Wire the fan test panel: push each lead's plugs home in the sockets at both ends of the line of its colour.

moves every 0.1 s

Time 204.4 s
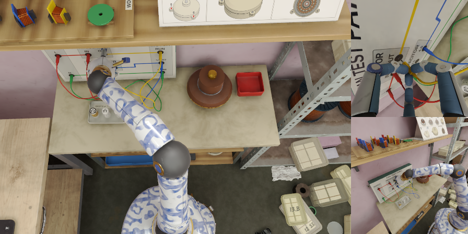C569 R432732400482569570484568429009t500489630i511505632m488505632e496680294

hold
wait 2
Rt500501500
hold
R500499501
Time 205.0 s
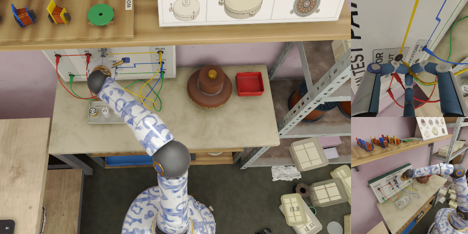C569 R432732399482569570484568429009t500488631i511505632m488505632e496680294

R500499502
R500499503
R500500504
R500499505
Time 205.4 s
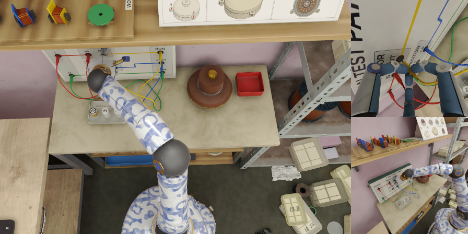C569 R432732401482569570484568429009t500489631i511505632m488505632e496680295

R500499505
R500499505
R501499506
R501499507
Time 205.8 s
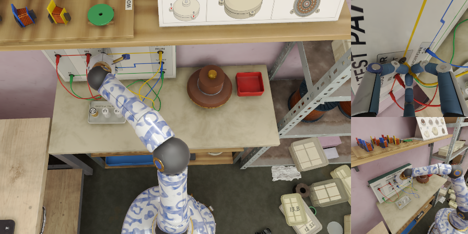C569 R432731403482569570484568429009t500489630i511506632m488506632e496681297

R500500506i488497492
R500500505
hold
hold
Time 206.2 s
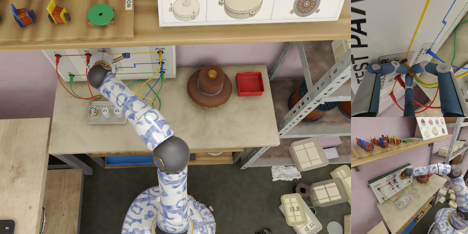C569 R432731404482569570484568429009t500489631i511507631m488506632e496682298

hold
R500500501
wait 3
R500500500
hold
hold
Ri489497492
Ri492498495m509497494
Ri497499499m503499499
Rt500499500i501500500m499500500
Rt500498500i501501500m499501500
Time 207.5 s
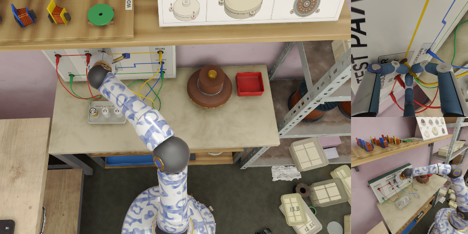C569 R432731403482569570484568429010t500489631i512506632m487506632e495682297

Rt500497500i502501500m498501500
Ri501501500
R500500500501500500500
R500501499507502501500m501500500
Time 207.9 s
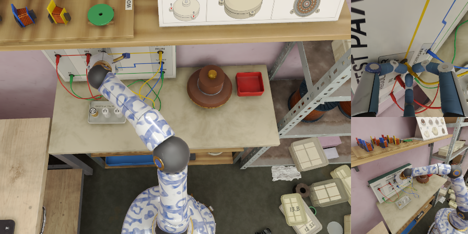C569 R432732404482568571484569429014t500486631i513507632m485507632e495682297

R500501497512504503500m501500500
R500501494515505504500
R500502493516505504500t500499500
R500502493515505504500
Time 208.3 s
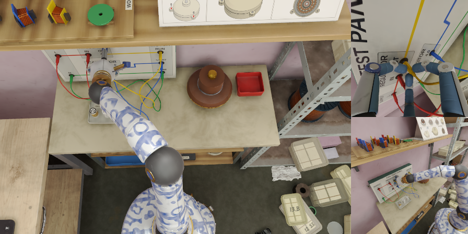C569 R432732402484553584477580445014t500486631i513507632m486507632e491677288

R499501493514505504500t500499501
R499499496509503503500t500499501i501501500m499501500
Rt500498501
Ri501501501m499501501
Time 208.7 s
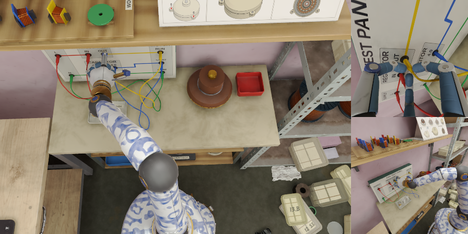C569 R432732400486541590472586457015t500485632i514508632m486508632e488676285

Rt500499501
R500500500t500503501i498499501m502499501
Rt500505501i496497500m504498500
Rt500505500i495497500m505498500
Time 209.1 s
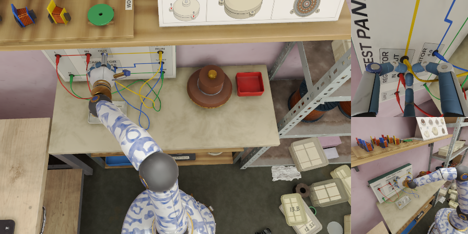C569 R432732400486541590472586457013t500486633i513507633m487507633e488676285

Rt500500499i499499499m502499499
Rt500503497i495497496m505497496
Rt500506495i491495492m509495492
Rt500511494i486492489m514492489
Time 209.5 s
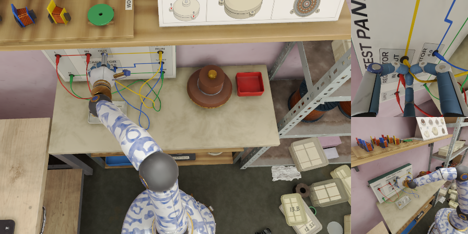C569 R432732401486541590472586457005t500489631i509505631m491505631e488676285

Rt500508495i489494491m511494492
R500500500t500506497i491495494m509495494
R500500503t500506496i490495493
R500500506
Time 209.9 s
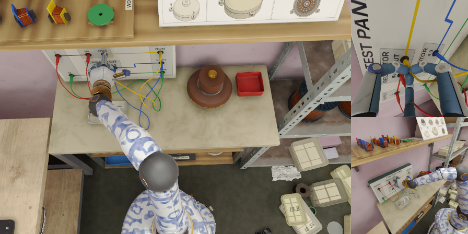C569 R432732401486541590472586457005t500490630i509505631m491505631e488676285

R500500508t500507496i489494493m510494493
R500501510t500507496i488493492m511493492
R500501512t500508495i487492490m513492490
R500501514t500508495
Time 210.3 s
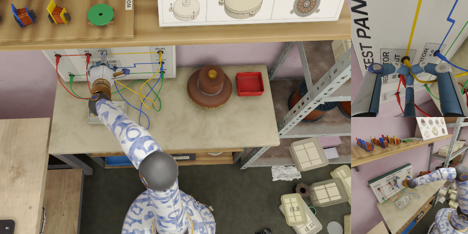C569 R431731402486541590472586457005t500491630i510506631m491506631e488677287

R501501516
R500502514i486492490
R500502514m513491490
R500502512
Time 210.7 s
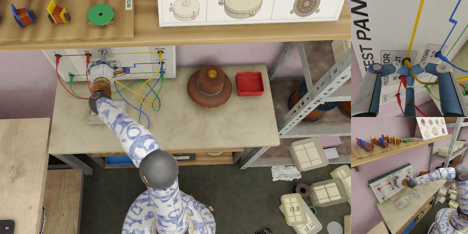C569 R432731403486541590472586457005t500492629i510507630m491507630e488677288

R501502506t500508496
R501502501
R501502501
hold
hold
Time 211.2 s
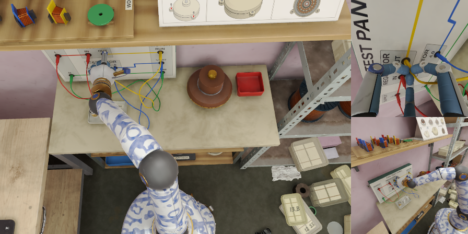C569 R432732402486541590472586457005t500491630i510506631m491506631e488677287

R500501502t500508495i487492490m512492490
R501501499t500501498i494496494m505496494
R501499490t500489502i507503499m493503499
R501496478t500482502i515509501m485508501
R502491463t500482504i517511503m483511503
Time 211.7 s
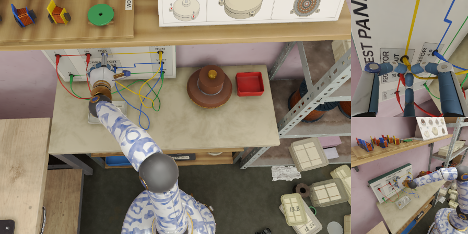C569 R432732400486541590472586457010t500486631i511506630m489506629e488675283

R503488455t500489502i511507503m488507503
R503487451t500496500i504503501m495503501
R503485450
R503484450
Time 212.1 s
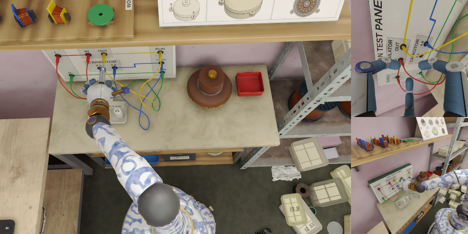C569 R433726378486540590472586457041t500471633i525514633m475514633e489670263

R503484452
R502487461
R501490471
R501494485
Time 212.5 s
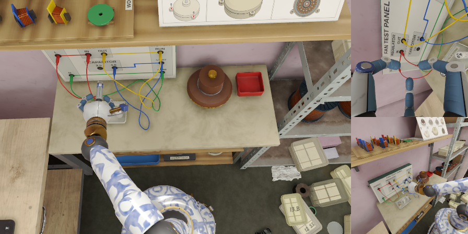C569 R433720362486540590472586457041t500471633i524515633m475514633e490670244

hold
hold
R500500501500500499500
hold
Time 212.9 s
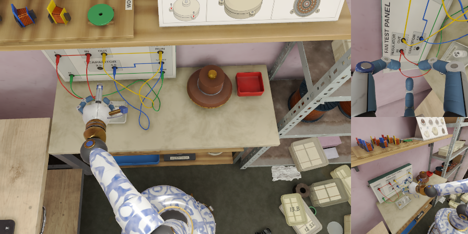C569 R433719361486541590472586457041t500471633i524515633m475514633e490670243

hold
R500500500
hold
hold
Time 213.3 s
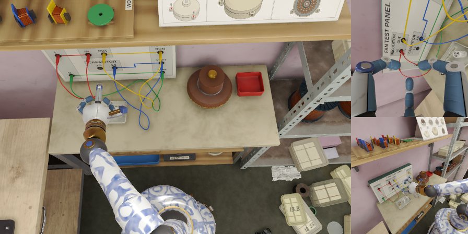C569 R433719361486541590472586457041t500471633i524515633m475514633e490670243

hold
hold
hold
hold
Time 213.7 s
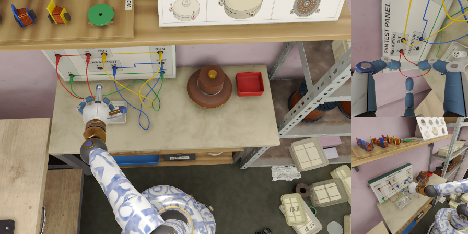C569 R433719361486541590472586457041t500471633i524515633m475514633e490670243

done
